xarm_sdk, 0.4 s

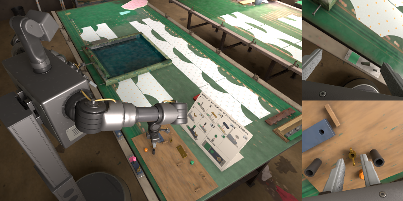R 428 -228 813, 0 0 -100, -55 -84 0, 30. L 429 427 939, 50 -18 -85, 0 -98 21, 110. Base. Camera -140 -758 1960, 51 50 -70, 69 -72 -1
right.set_servo_cartesian([427.6, -227.8, 813.5, 179.8, 0.2, -33.1])
right.set_gripper_position(231)
left.set_servo_cartesian([428.7, 427.1, 939.0, 166.4, -29.3, 7.0])
left.set_gripper_position(850)
base.move(0.0, 0.0, 0.0)

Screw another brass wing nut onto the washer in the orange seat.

right.set_servo_cartesian([427.4, -227.5, 782.4, 179.9, 0.2, -33.1])
left.set_servo_cartesian([428.8, 426.9, 939.2, 166.4, -29.3, 6.9])
base.move(-0.1, 0.0, 0.0)
